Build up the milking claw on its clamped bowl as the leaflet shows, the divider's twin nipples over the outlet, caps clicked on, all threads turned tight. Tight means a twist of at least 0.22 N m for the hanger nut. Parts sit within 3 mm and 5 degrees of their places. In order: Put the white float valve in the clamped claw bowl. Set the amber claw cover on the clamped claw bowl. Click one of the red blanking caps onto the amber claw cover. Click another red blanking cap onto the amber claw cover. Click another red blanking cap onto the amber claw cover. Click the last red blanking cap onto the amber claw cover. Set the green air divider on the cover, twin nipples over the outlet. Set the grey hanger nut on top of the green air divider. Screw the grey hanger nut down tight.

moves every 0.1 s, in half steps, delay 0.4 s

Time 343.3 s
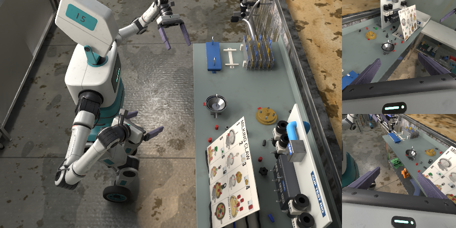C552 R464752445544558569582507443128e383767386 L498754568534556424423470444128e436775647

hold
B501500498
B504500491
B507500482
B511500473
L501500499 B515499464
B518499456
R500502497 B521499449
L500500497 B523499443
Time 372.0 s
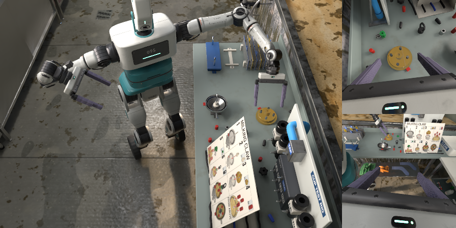C552 R412752483581558491484507401128e324767530 L615810507495582443400500509126e582739610

L501524487501500499500e500494479
L499534480e498486469
L498536479e498488466
L499532483e499494472
L499528486e499500477
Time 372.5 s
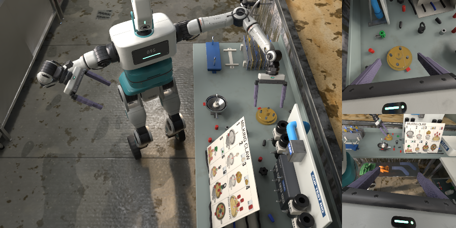C552 R411752483581558491484507401128e324767530 L615811507495582443400500509126e583740609

L499522486e499502480
L499518489e499502483
L500510494e498496490
Le500498497
L501498499499500499500
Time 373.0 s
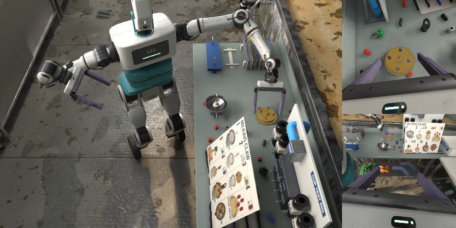C552 R412752483581558491484507401128e324767530 L614820501495582443400500509126e582738601

L500500500499500499460
L499500499500500500500
hold
hold
hold
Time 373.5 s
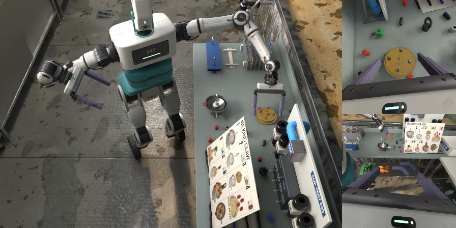C552 R412752483581558491484507401128e324767530 L614822500496582443400501509126e582738598

hold
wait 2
L500482500
L499462501500498500500e495474506
L490446502500494500500e492464515
L480436504500488500500
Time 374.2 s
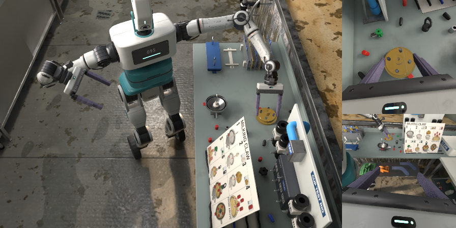C552 R412752483581558491484507401128e323767530 L614822500495582443400501509095e582738598

L462432509500478500500
L445430510500470500500
L435432512501466501500
L436434514501464501500
L434440516501464501500
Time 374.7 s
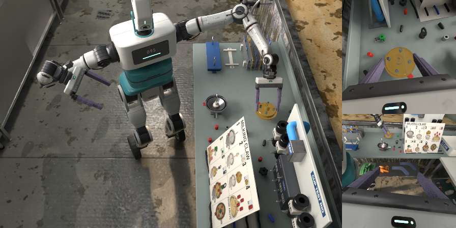C552 R412752483581558491484507401128e323767530 L611809501500582443400501501095e581731602

L433448517500464503500e410398480
L433458517500466503500e419422486
L434466516501468501500e446456503
L431472516501466501500e475482515
L429476516499464501500e491494516
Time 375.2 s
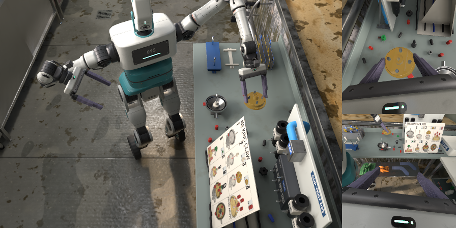C552 R412752483581558491484507401128e323767530 L594792505518582446405501469095e565702604

L424478515499464501500e496496504
L423482516499464501500e501500490
L422486518500464500500e506504478
L420490519499464501500e511510464
L426496519499468501500e518516454
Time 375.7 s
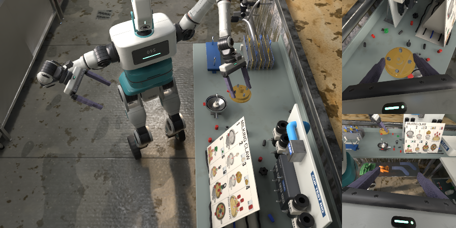C552 R412752483581558491484507401128e324767530 L574783509535582455420501440095e551690605

L434504516500472503500e523522442
L455520511500480503500e521524447
L478530507501490501500e518524459
L492524503501496501500e513516477
L497510500
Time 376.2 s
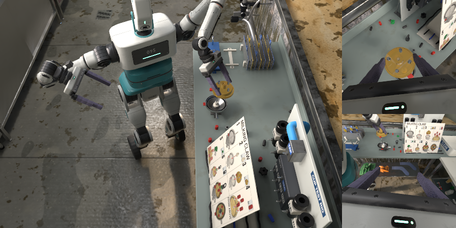C552 R411752483581558491484507401128e324767530 L553780514548581467443500418095e552691597

hold
hold
L500508500e507508495
L500514500e512514489
L500516500e514516488
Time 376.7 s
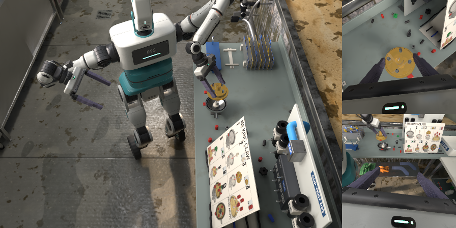C552 R412752483581558491484507401128e324767530 L548785516549582471449500414095e556695588

L499516499e515518489
L500526500e520526483
L500538500e524534476
L500550500e531546469
L500558500e534556466
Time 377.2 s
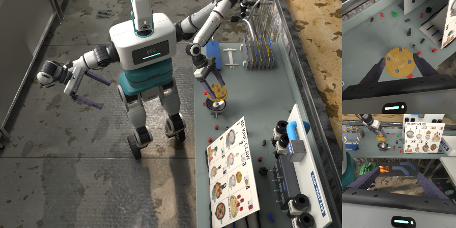C552 R412752483581558491484507401128e324767530 L548787516549582471449500414095e558698586

L500558500e530554467
L500552500e517540472
L500538500
L499526501501500501525
L499512501
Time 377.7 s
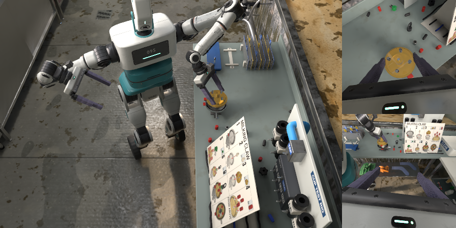C552 R412752483581558491484507401128e324767530 L548801516549582471449501414095e565709578

L500502500500500500500
hold
hold
hold
hold
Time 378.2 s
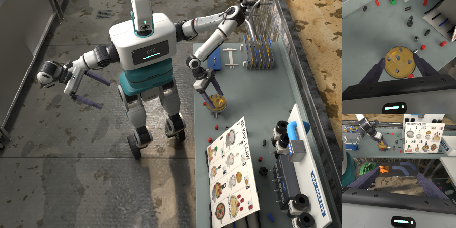C552 R411752483581558491484507401128e324767530 L548808516549582472449501414095e567715573

hold
L506480500499506499500
L513458501499510499500
L527442509497516497500
L545432516498524496500
L565436524498530496500
L579446532497532497460e546588663
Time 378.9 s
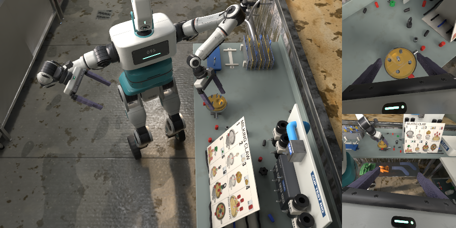C552 R411752483581558491484507401128e324767530 L549805516549582470447500415120e568714575

L588458537497530497460e535624658
L591470537497530494460e514644634
L589480527495530493500
L586486518495530493460
L588496513493530493460
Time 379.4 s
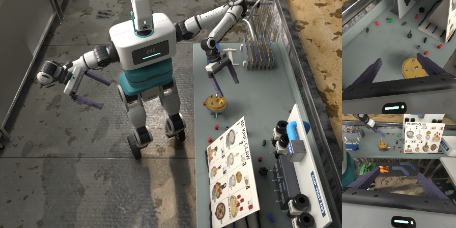C552 R412752483581557491484507401128e324767530 L565789522541580456427499431120e578723609

L596506504488530492460
L602518492484526491500
L600528480483518490500e475556507
L596538468480506490500e483534504
L593544457480494490500e490524496
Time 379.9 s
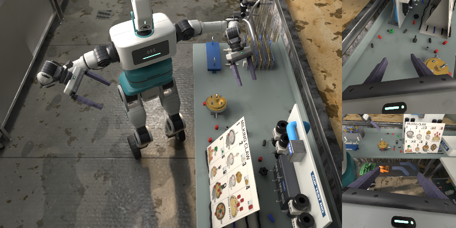C552 R411752483581558491484507401128e323767530 L589784527528574439410499457080e577769632

L588546450487486494500e509500481
L579546445497482497500e528468466
L568540449506482500500e536456454
L555528458510486504500e533460446
L548522465513488506500e522484437
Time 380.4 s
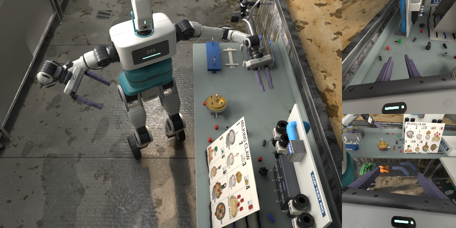C552 R412752483581558491484507401128e323767530 L615794518528561425406499465040e571785632

L545522468513486506500
L547530457515484508500
L552536439516482509500
L542532438515484508500
L529524453510488504500
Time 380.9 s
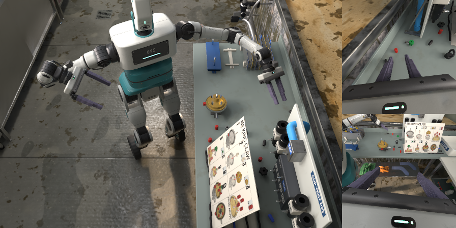C552 R411752483581558491484507401128e324767530 L630802507534566433411499454040e578778619

L516514477504492501500
L508506494
hold
hold
L504510496
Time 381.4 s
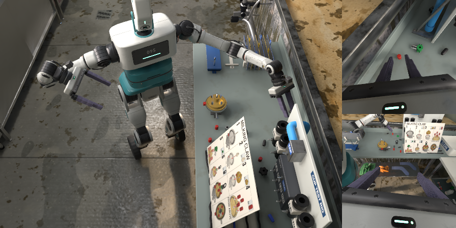C552 R412752483581558491484507402128e324767530 L641811492536576447418500443040e578780589

L509522490
L512532484
L513534482501498499500
L512530484
L509524487
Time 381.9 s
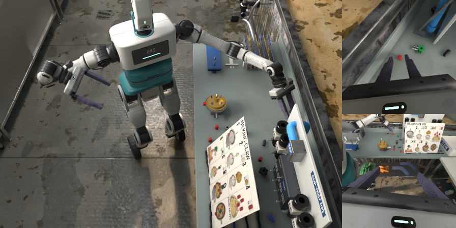C552 R411752483581558491484507401128e323767530 L642813490537577448419500442040e577780587

L509520490
L508518491
L505510494
hold
hold
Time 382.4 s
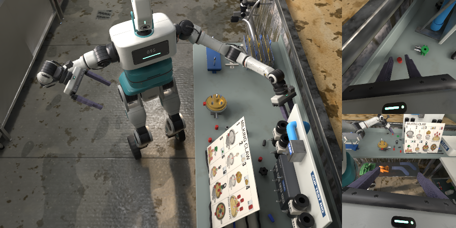C552 R411752483581558491484507401128e323767530 L645821486538577448419501441040e575781581

L500500500500500500468
hold
L501500499
hold
hold
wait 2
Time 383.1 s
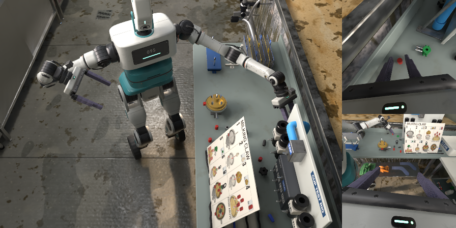C552 R412752483581558491484507401128e323767530 L646823485538577448419501441040e575781579

hold
L500482500
L496462502
L476452505
L452452511
L429460519500498500500
L408468524499498501500
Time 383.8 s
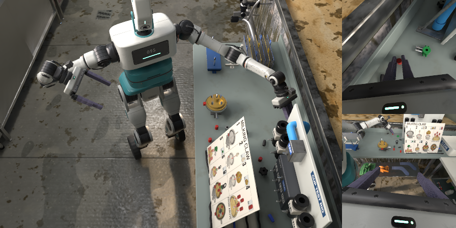C552 R412752483581558491484507401128e323767530 L646821485538577448419501441017e575781578

L399470525499498501500e502518551
L398470526500498503500
L398472526
L398472526501498501500
L398474526501496501500
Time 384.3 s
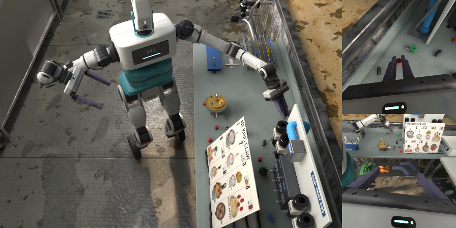C552 R412752483581558491484507401128e324767530 L631810489540576448420501440017e577782590

L398472526
L399472525501498501500
L399472525501498501500
L398472526500498503500e503486479
L398472526500498503500e510462474
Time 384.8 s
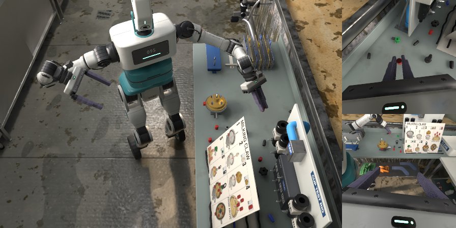C552 R412752483581558491484507401128e324767530 L603801496541576449421501438017e578784598

L403476523501498501500e513454468
L410484521501498501500e508454461
L416494521500498503500e502466462
L426504519500498503500e500474465
L450518511e500480479
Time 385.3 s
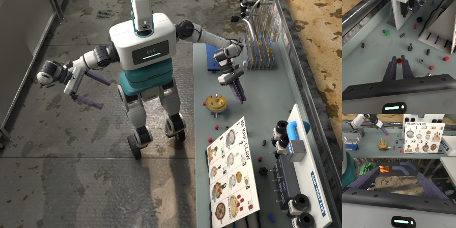C552 R412752483581558491484507401128e324767530 L575793503542576450423500436017e578780594

L475528504e501488496
L492522503501500501500e503492506
hold
hold
hold
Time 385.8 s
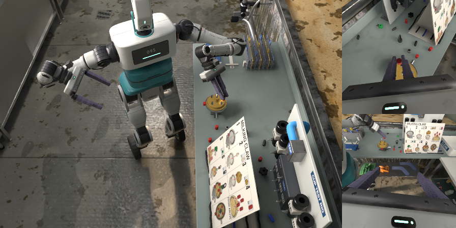C552 R411752483581558491484507401128e324767530 L555793509543576451424500435017e580772585

L500506497
L498512496e501496501
L499514499e505490507
L500514500e505492510
L500516500e502500507
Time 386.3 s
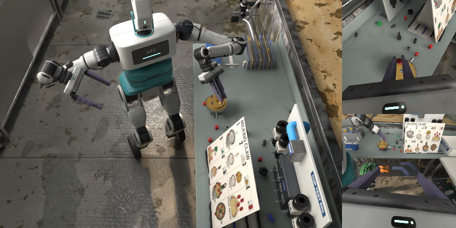C552 R412752483581558491484507401128e323767530 L554796509542577451424500435017e580771586

L500520500e499504504
L499524501
L500524503
L499528504
L500534503
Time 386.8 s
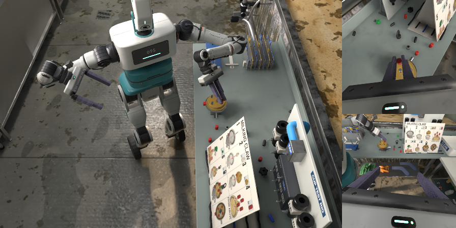C552 R412752483581558491484507401128e324767530 L553800508542576451424500435017e581770587

L499536504
hold
hold
hold
L499518501
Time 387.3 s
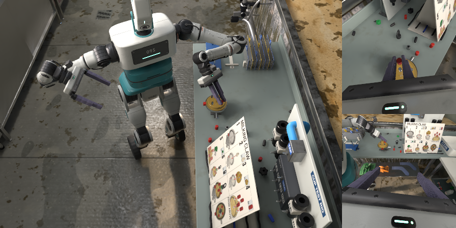C552 R411752483581557491484507401128e324767530 L554802509544574449425499434017e581771589

L500508500507500504511
L500504500
L500500500
hold
hold
hold
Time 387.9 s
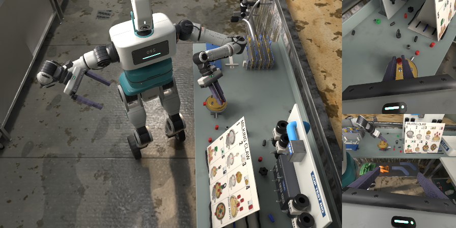C552 R411752483581558491484507401128e324767530 L554803509543575450425500434017e580771588

hold
hold
L493484505500502500512
L483466506501506501500e502472489
L472452499504512501500e506452481
L466446480506520503500e503446476
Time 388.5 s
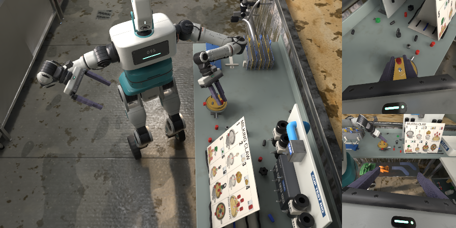C552 R412752483581558491484507401128e324767530 L554803509543576451425500434028e580771588

L469464448504528504500e497466473
L476490416504532504500
L480512403507534504500
L481528405507534504500
L480544415506534503500
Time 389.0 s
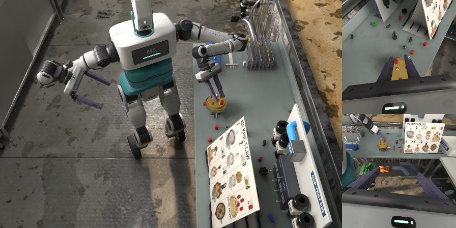C552 R412752483581558491484507401128e323767530 L549794508539577450420501440036e581762584

L475554426501534501500e485534475
L466556437497534500500
L458554445494532500500
L468548460494522500500
L486540474496512499500
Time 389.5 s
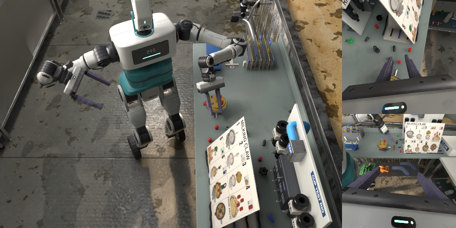C552 R411752483581558491484507401128e323767530 L543795486520582447406501467040e577764573

L495524487499506499500
hold
L500500500
hold
hold
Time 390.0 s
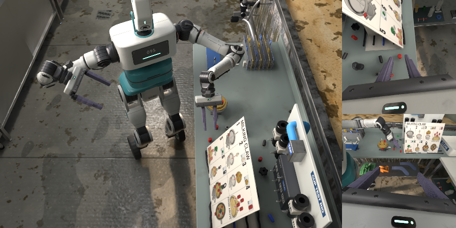C552 R411752483581558491484507401128e324767530 L534810470505581442400501493040e574772569

hold
L501512493499500501500
L502524486
L501532482
L502534480
L503532481
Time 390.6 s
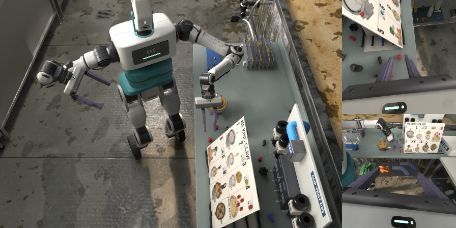C552 R411752483581558491484507401128e324767530 L534811470504581442400501494040e574772569

L502526483
L501522487499498501500
L499518489
L501510493
hold
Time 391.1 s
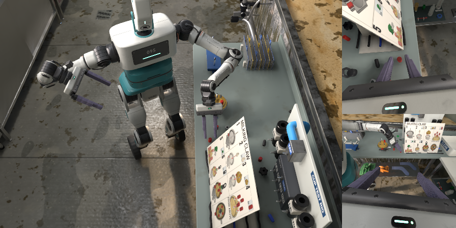C552 R412752483581558491484507401128e324767530 L535820465504581441400500494040e572776568

hold
L500500500500500500469
hold
hold
hold
hold
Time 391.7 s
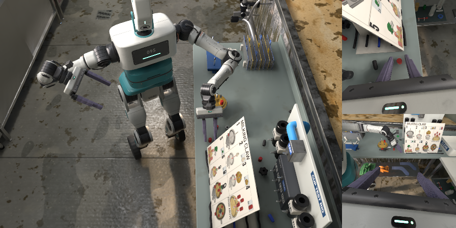C552 R412752483581558491484507401128e324767530 L535823463503581441400499493040e571778567

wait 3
L500482500
L500464503500502500500
L502450513500506500500
L503444527500512500500
L505444548501522499500
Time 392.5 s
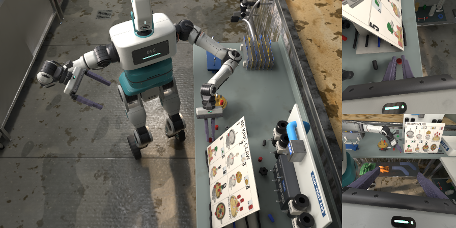C552 R412752483581558491484507401128e324767530 L535823463503581441400499493017e571778566

L506446565501532499500
L506446573500536500500
L507448576501536501500
L508450577501536501500
L508452577501536501500
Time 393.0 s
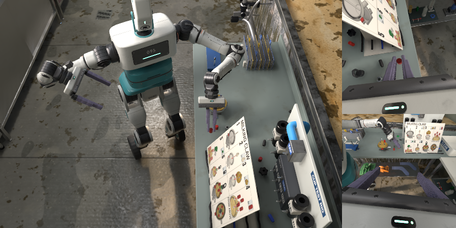C552 R411752483581558491484507401128e324767530 L535808471497581441400500506017e575772571

L508458577501536501500
L508468577501534501500
L508486575501532501500
L506502568501528499500
L505518545501518499500
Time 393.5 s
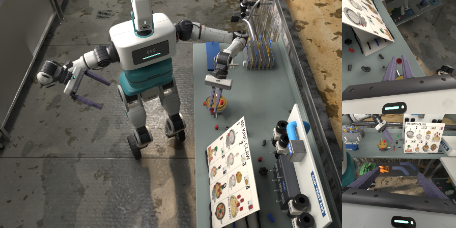C552 R412752483581558491484507401128e324767530 L537795490479581445407500536017e582764592

L504528522501508501500
L502522507501504501500
hold
hold
L500500500
